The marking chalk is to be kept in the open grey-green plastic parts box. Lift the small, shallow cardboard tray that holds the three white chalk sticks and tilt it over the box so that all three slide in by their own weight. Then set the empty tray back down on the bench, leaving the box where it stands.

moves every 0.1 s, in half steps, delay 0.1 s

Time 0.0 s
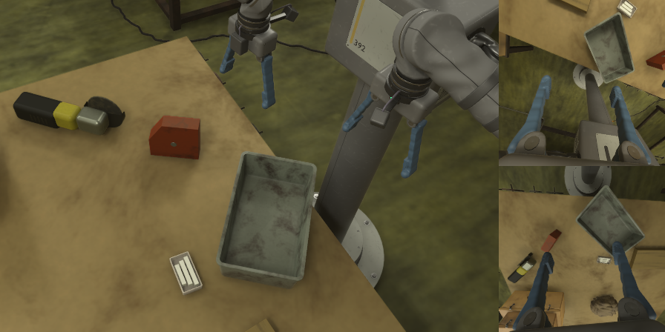C553 R515700453500600500568500427124e475652524 L575681397500600500431500573124e641644354

hold
R498504498500502498500
R495512491502508498500
R491526480505518495500
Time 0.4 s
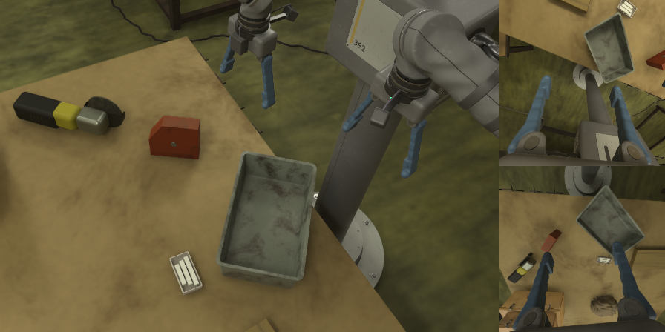C553 R515700453500600500568500427124e475653524 L575681397500600500431500573124e641644354

R485542467507528491460
R480556457510538487460
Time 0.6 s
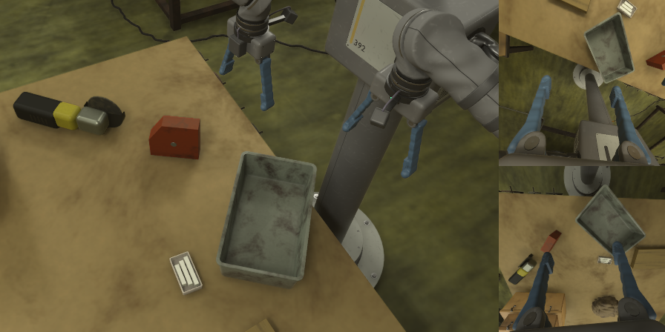C553 R515702452501600501566500425124e475653523 L575681397500600500431500573124e641644354

R475564450511544483460
R474570447511546483480
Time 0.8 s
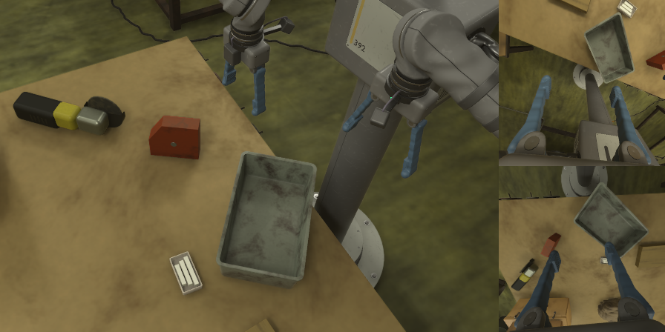C553 R513705449504600503559500419084e474656521 L575681397500600500431500573124e641644354

R474572445509548481500
R474574444507548481500
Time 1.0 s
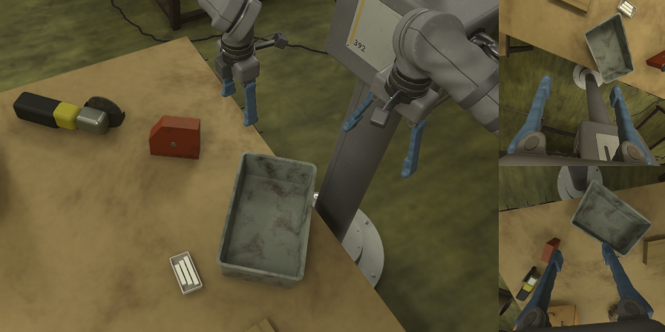C553 R512709446508600505551500414084e474660518 L575681397500600500431500573124e641644355

R474574444507550481500
R472572441505550481500
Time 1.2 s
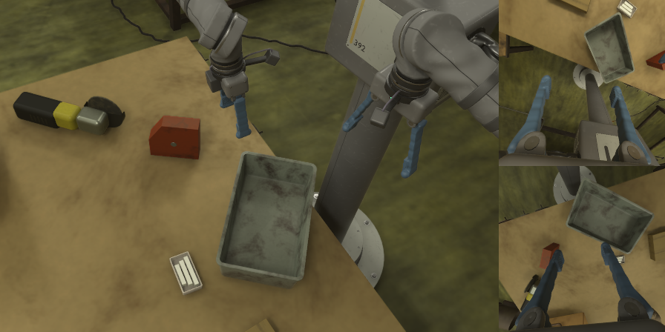C553 R510715442514599506540500408080e474665516 L575681397500600500431500573124e641644355

R472572441505550481500e506576477
R472572441503550480500
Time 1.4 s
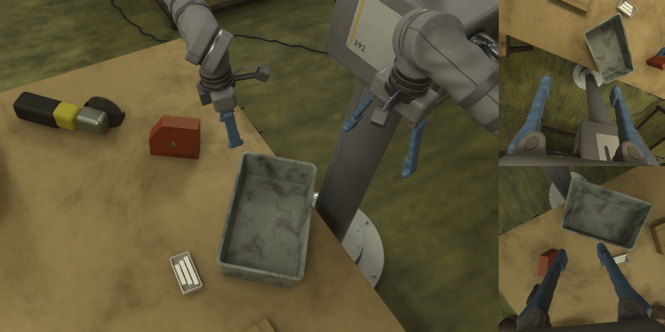C553 R507722437522597506525500403064e475670513 L575681397500600500431500573124e641644355

R474574442501550480500
R474572442499550480500
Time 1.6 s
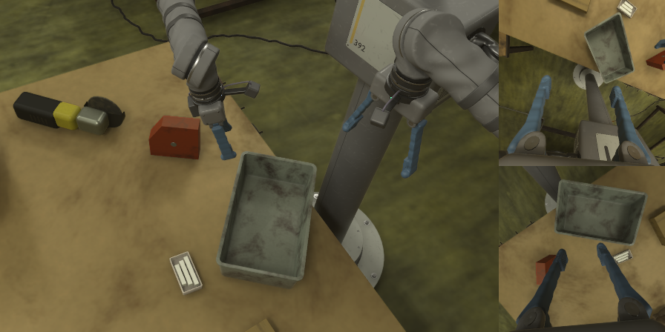C553 R506726433526596504515500401064e475676512 L575681397500600500431500573124e641644355

R474572442497550479500
R472572441497548479500
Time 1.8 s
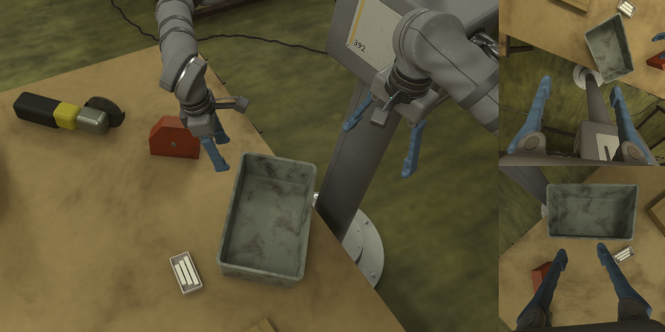C553 R504731429532595501502501400064e476682510 L575681397500600500431500573124e641644355

R472574441495548481500
R470572441495550481500
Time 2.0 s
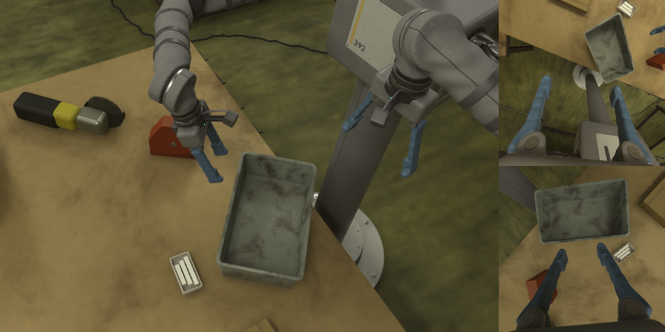C553 R502737424537593496489500401064e477687509 L575681397500600500431500573124e641644354

R473572439493550481500
R473572439491550480500
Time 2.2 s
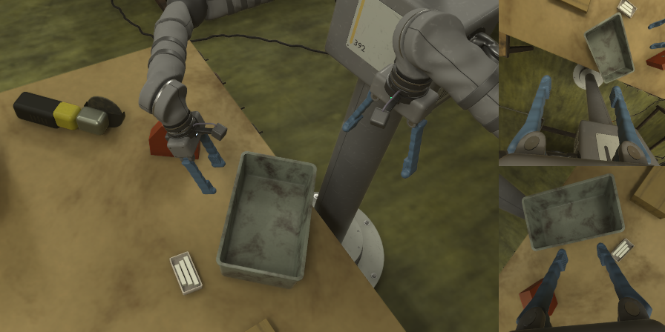C553 R499743419542590489474500404064e478692509 L575681397500600500431500573124e641644354

R471572439489550482500
R471572439489550482500
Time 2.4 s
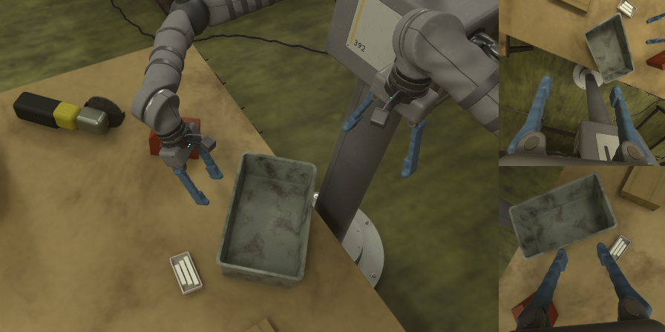C553 R497747415544588484464501407064e480698508 L575681397500600500431500573124e641644355

R469572439489550482500
R471572437486550484500e534578501
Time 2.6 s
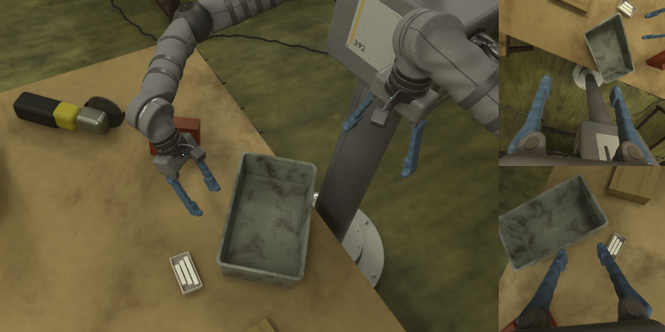C553 R494754410546585474450500414064e482703508 L575681397500600500431500573124e641644354

R469572439486550484500e538578502
R469570439484550485500
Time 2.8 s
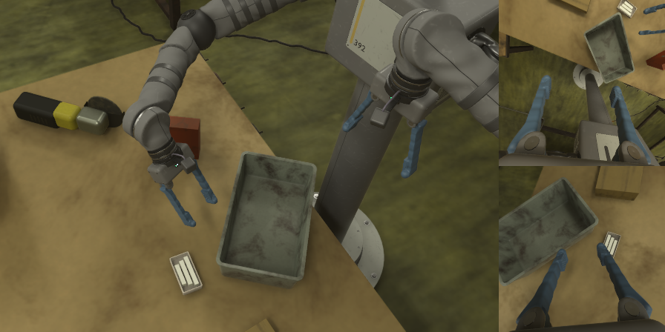C553 R493758406546582467442501419064e484708508 L575681397500600500431500573124e641644355

R469570439482550487500
R469570439481550489500
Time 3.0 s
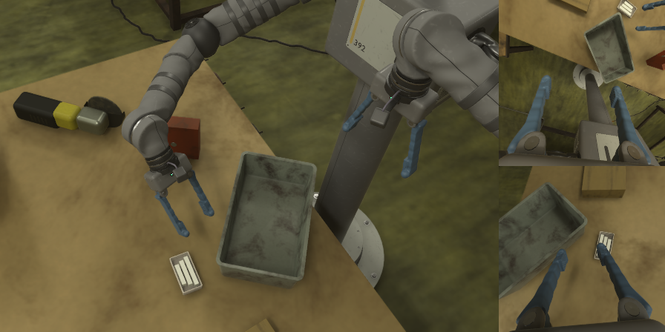C553 R490765400545578457429501429064e487714508 L575681397500600500431500573124e641644354

R468568441481548489500
R473558449485542492500
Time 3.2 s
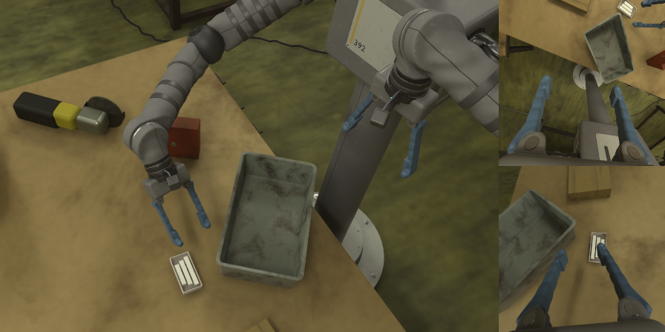C553 R488771396541575448421501439064e490719508 L575681397500600500431500573124e641644355

R478544460487534494500
R486526474
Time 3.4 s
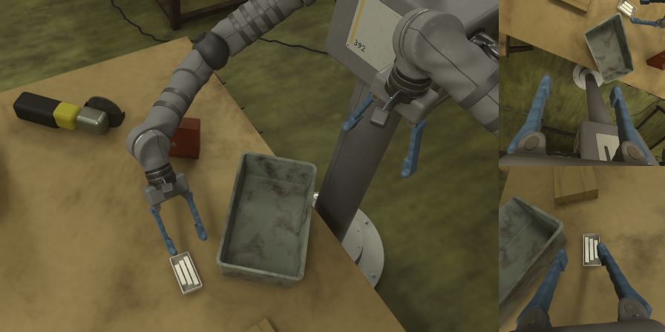C553 R485776391537571440414501449064e493724507 L575681397500600500431500573124e641644355

R492514485494512499500
R497506493
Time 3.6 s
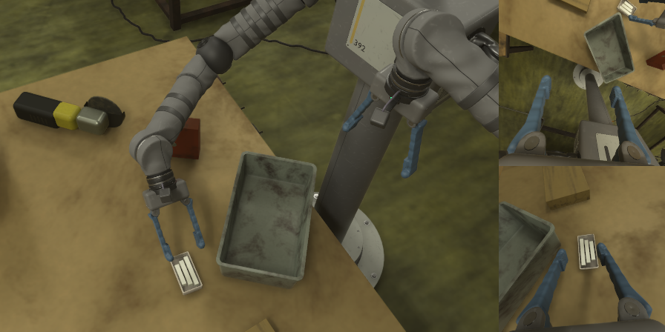C553 R484778389533569436411501455064e496727507 L575681397500600500431500573124e641644354

hold
hold
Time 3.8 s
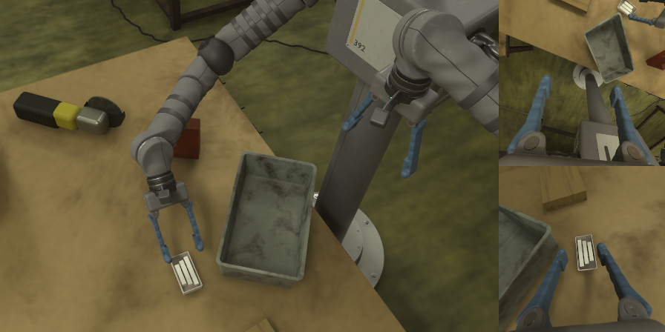C553 R483779388532568434410501457064e496727507 L575681397500600500431500573124e641644355

R498502498
R499514492
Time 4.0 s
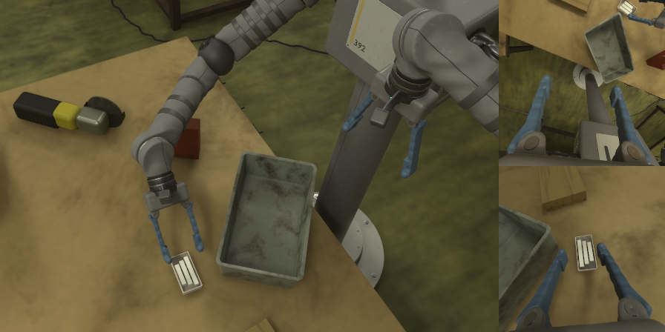C553 R483779388531568434410500457064e496728507 L575681397500600500431500573124e641644355

R498532484
R502552476500502500500
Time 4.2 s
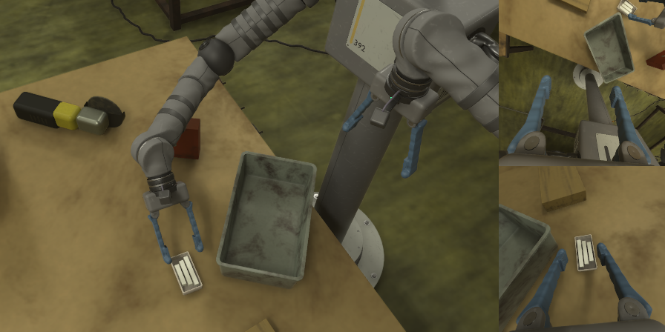C553 R483780388531568434410500457064e497728507 L575681397500600500431500573124e641644354

R502566474
R505562479
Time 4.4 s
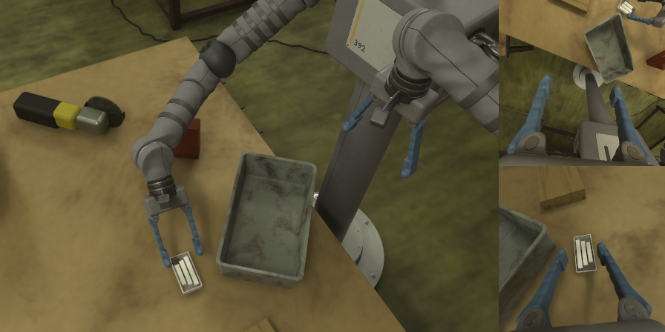C553 R483782387532568434410500457064e498728504 L575681397500600500431500573124e641644354

R504552486
R503534492
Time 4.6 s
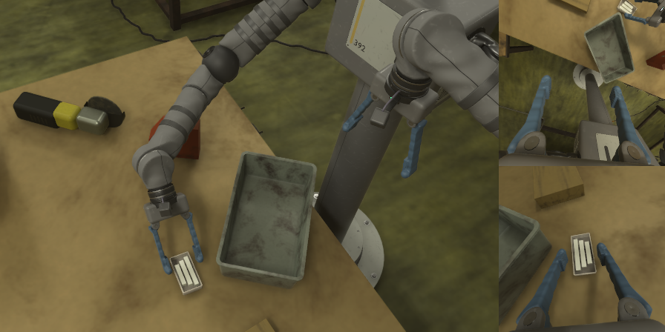C553 R484788384531568434409501458064e500728501 L575681397500600500431500573124e641644355

hold
hold
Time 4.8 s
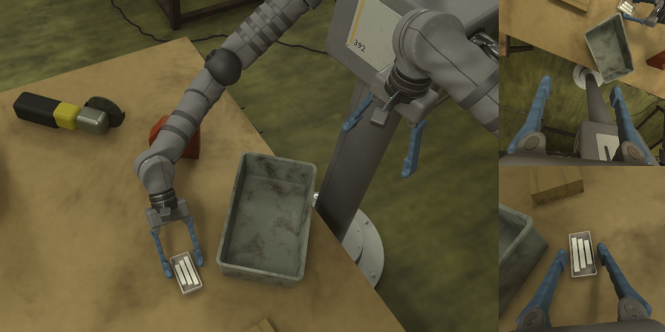C553 R484791384531568434409500458064e502729499 L575681397500600500431500573124e641644355

hold
hold
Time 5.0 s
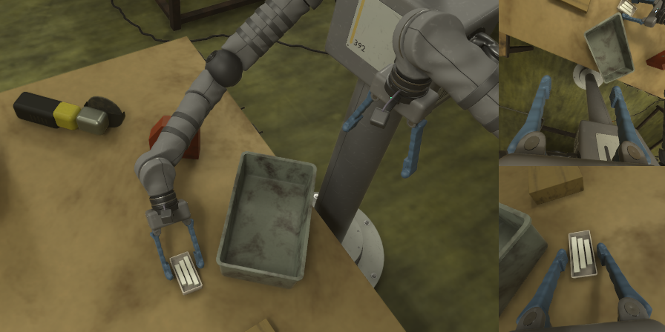C553 R484792383531568434409500458064e502729499 L575681397500600500431500573124e641644355

R500500500500500500484
hold
hold
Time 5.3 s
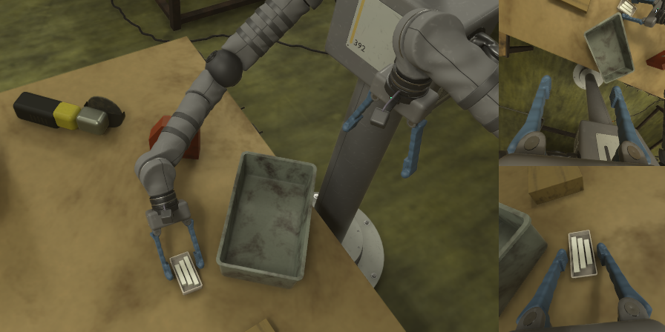C553 R484792383531568434409500458064e502729499 L575681397500600500431500573124e641644354

hold
hold
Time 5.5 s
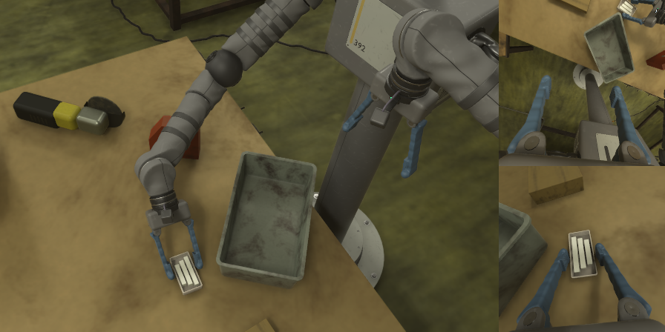C553 R484792383531568434409500458049e502729499 L575681397500600500431500573124e641644355

R498500500500500502497
hold
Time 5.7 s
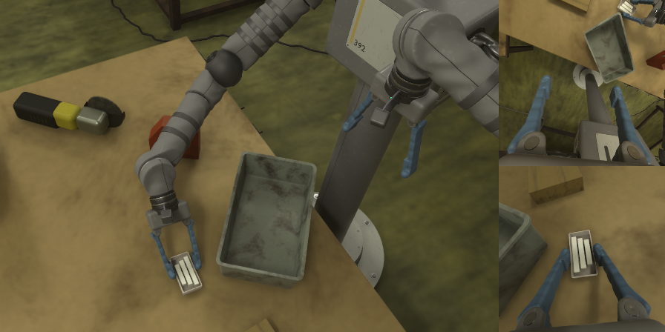C553 R484792383531568434409500458049e502729499 L575681397500600500431500573124e641644355

R500500500500500500496
R500500500500500500509
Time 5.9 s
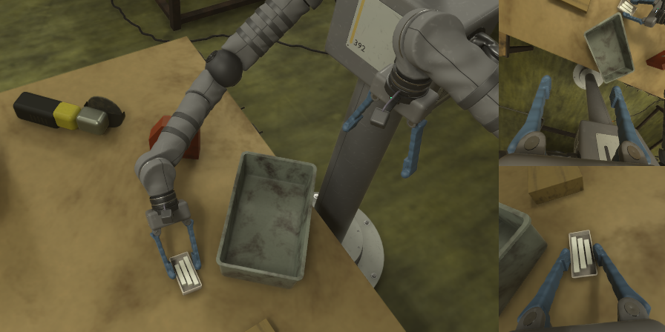C553 R484792383531568434409500458048e502729499 L575681397500600500431500573124e641644355

R500500500500500500490
R500500500
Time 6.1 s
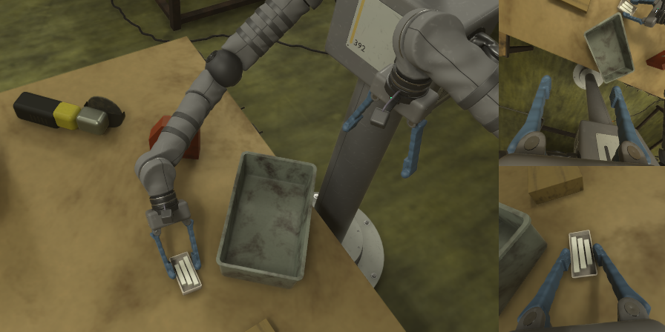C553 R484792383531568433409500458048e502729499 L575681397500600500431500573124e641644355

hold
hold
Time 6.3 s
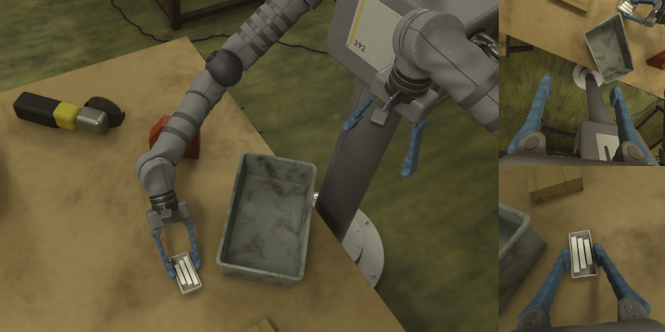C553 R484792383531568433409500458047e502729499 L575681397500600500431500573124e641644355

R500500500500500500505
hold
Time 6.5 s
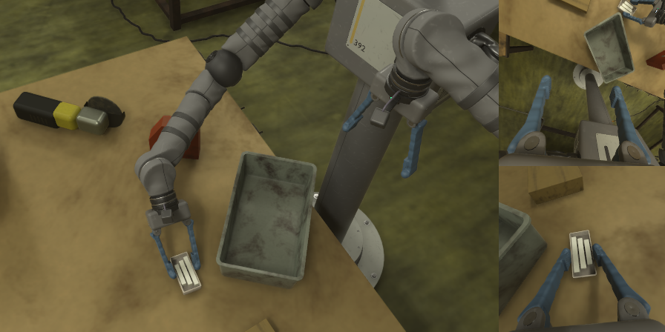C553 R484792383531568433409500458045e502729499 L575681397500600500431500573124e641644355

hold
R500486500
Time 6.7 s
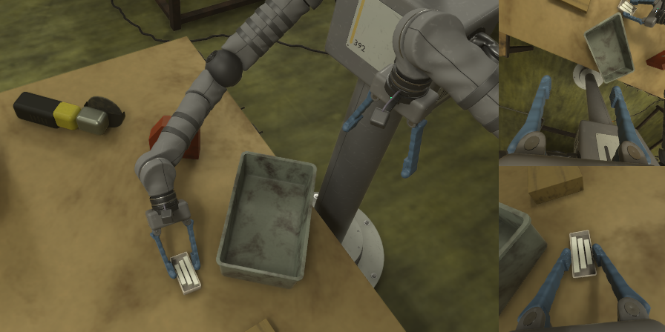C553 R484792383531568433409500458044e502729499 L575681397500600500431500573124e641644355

R502470500500498498500
R504436499503494496497
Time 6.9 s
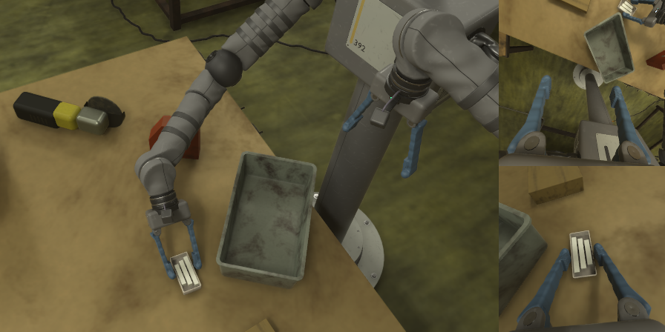C553 R484792383531568433409500458051e502729499 L575681397500600500431500573124e641644355

R510408498503490494500
R516402498503486492500e472466500
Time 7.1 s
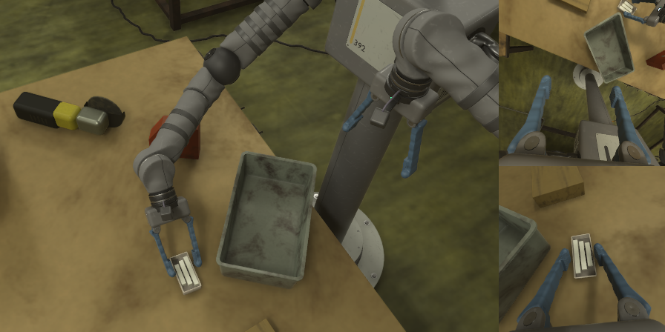C553 R484787383532568434410501457051e501728500 L575681397500600500431500573124e641644354

R516430500
R510462501
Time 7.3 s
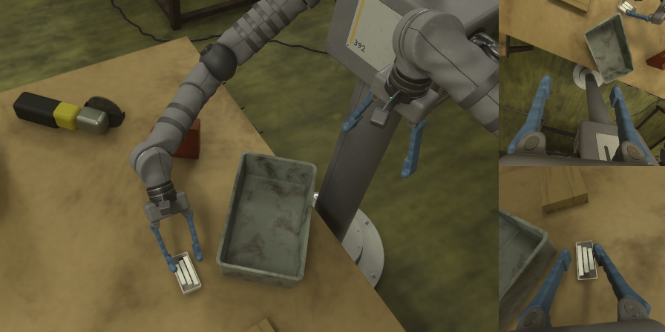C553 R486779383535568436411502454048e498725500 L575681397500600500431500573124e641644355

hold
hold
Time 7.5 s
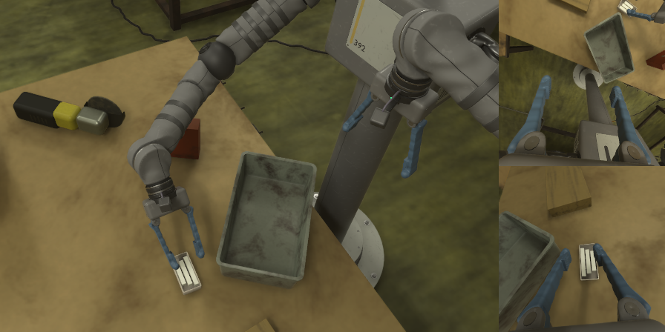C553 R486777383537568437412503452048e497724500 L575681397500600500431500573124e641644355

hold
R496512499500504502514
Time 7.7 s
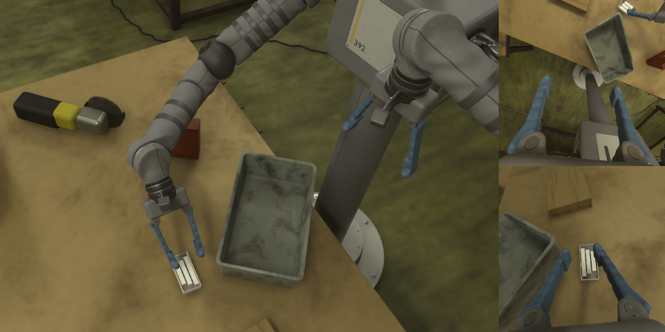C553 R486776383538568437412504452048e497724500 L575681397500600500431500573124e641644355

R492524499499506504500
R490544500497510506500
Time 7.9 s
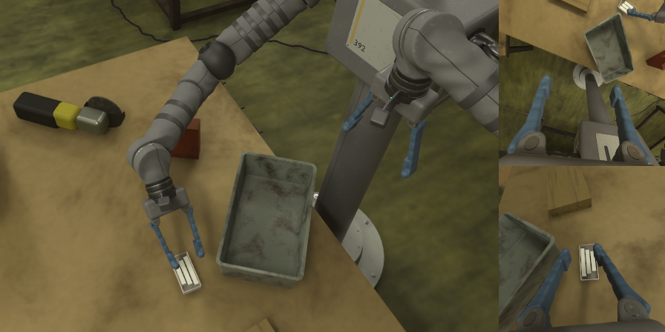C553 R486777383537568437412503453048e497724500 L575681397500600500431500573124e641644355

R488554500497510506500
R490560502
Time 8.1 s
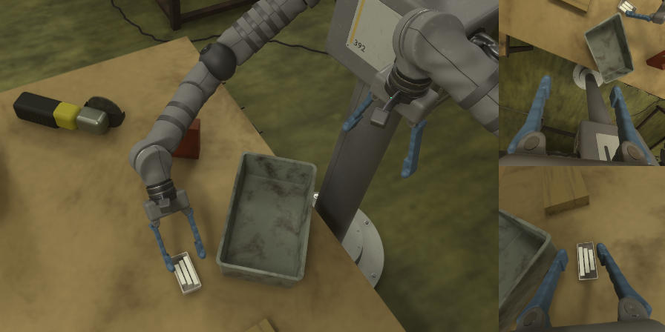C553 R485780383534568435411502455062e498725500 L575681397500600500431500573124e641644355

R492556501499506504500
R496548501500504502500
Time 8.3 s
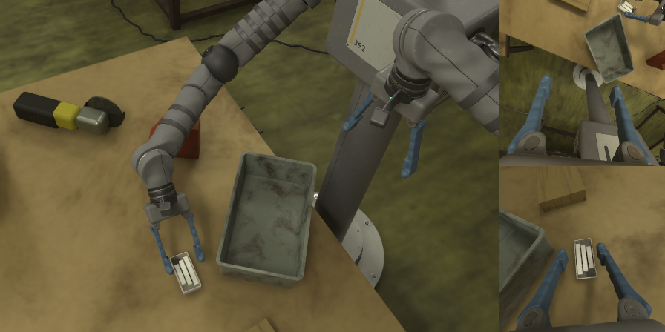C553 R484784383532568434410501456062e499727500 L575681397500600500431500573124e641644354

R498542502
R500534502
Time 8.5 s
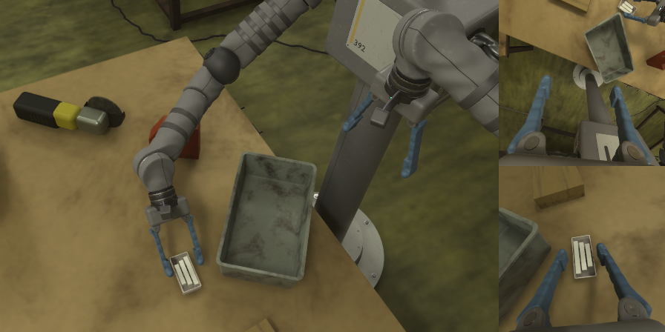C553 R484788383531568434410500457062e500728500 L575681397500600500431500573124e641644354

R500526502
R500516500
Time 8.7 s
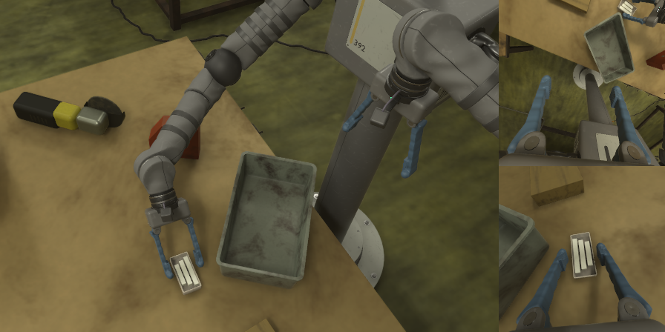C553 R484790383531568434409500458062e501729499 L575681397500600500431500573124e641644354

R500510500
hold
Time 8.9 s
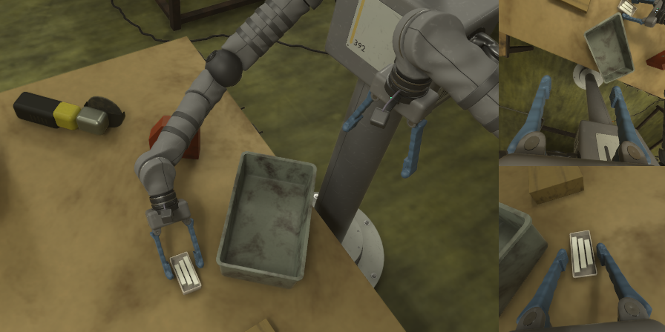C553 R484792383531568434409500458062e502729499 L575681397500600500431500573124e641644354

R500502500500500500487
hold
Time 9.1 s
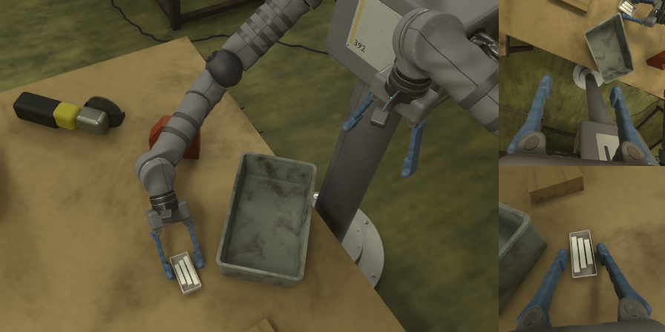C553 R484792383531568434409500458062e502729499 L575681397500600500431500573124e641644354

hold
hold
hold
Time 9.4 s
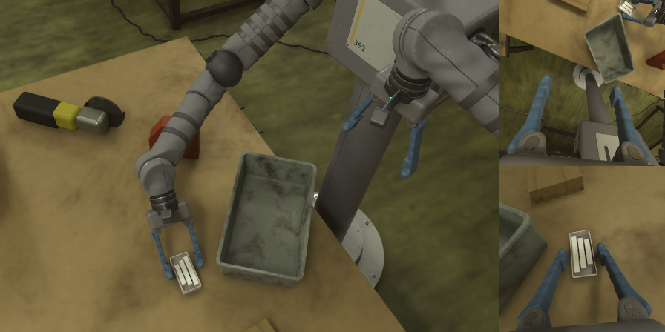C553 R484793383531568434409500458062e502729499 L575681397500600500431500573124e641644354

hold
R500500500500500500497
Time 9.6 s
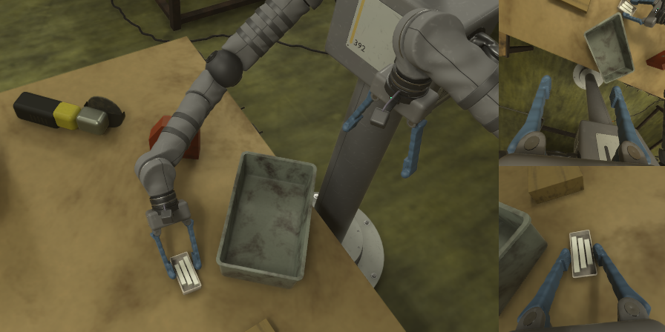C553 R484793383531568434409500458049e502729499 L575681397500600500431500573124e641644354

hold
hold
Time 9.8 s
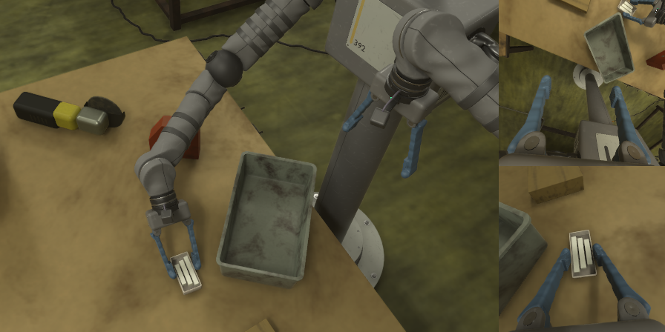C553 R484793383531568434409500458046e502729499 L575681397500600500431500573124e641644354

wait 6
R500500500500500500503
hold
R500500500500500500497
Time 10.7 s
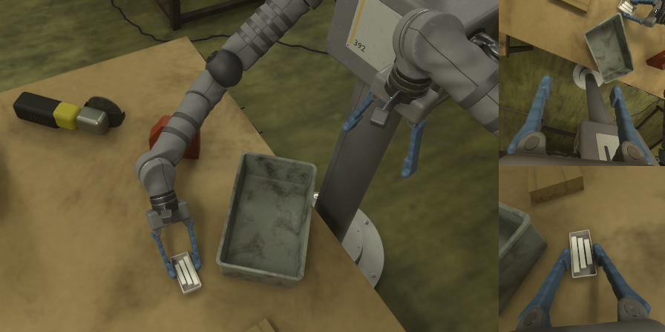C553 R484793383531568434409500458046e502729499 L575681397500600500431500573124e641644355

R500500500500500500495
hold
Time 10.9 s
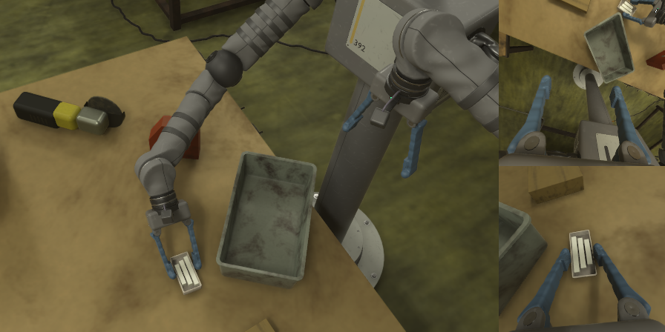C553 R484793383531568434409500458049e502729499 L575681397500600500431500573124e641644355

hold
hold
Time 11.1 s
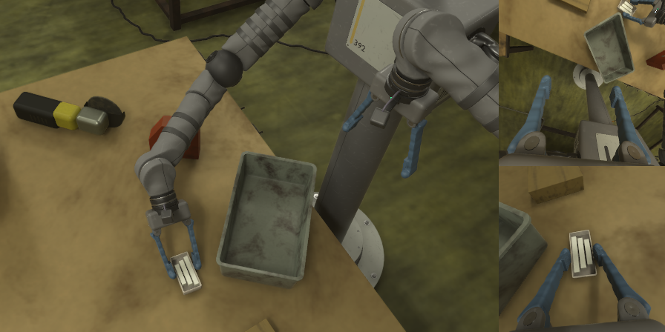C553 R484793383531568434409500458046e502729499 L575681397500600500431500573124e641644355

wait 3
R500486500
R500468500500498498500
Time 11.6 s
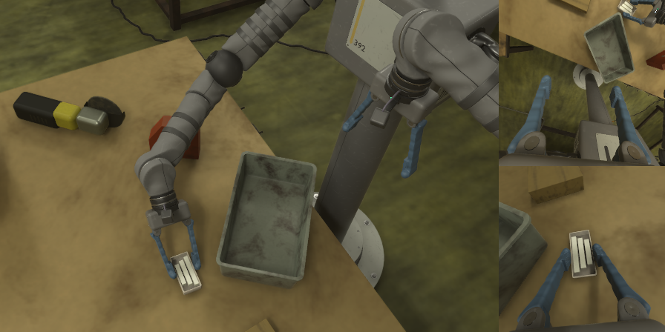C553 R484793383531568434409500458046e502729499 L575681397500600500431500573124e641644354

R504436499500494498500
R510406498503490494500
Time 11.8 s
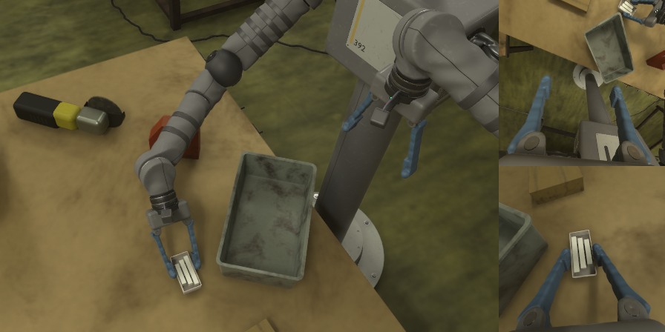C553 R484791383531568434409500458046e502729499 L575681397500600500431500573124e641644354

R523384497505484491500
R538374500508476487500
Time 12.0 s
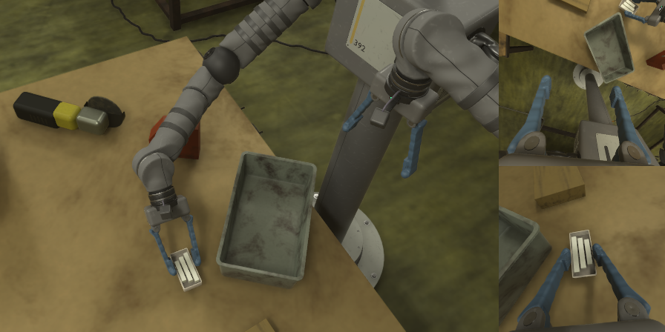C553 R484785383533568434410501456046e499727500 L575681397500600500431500573124e641644354

R562384507510468485500
R585402515513460484500e483448467
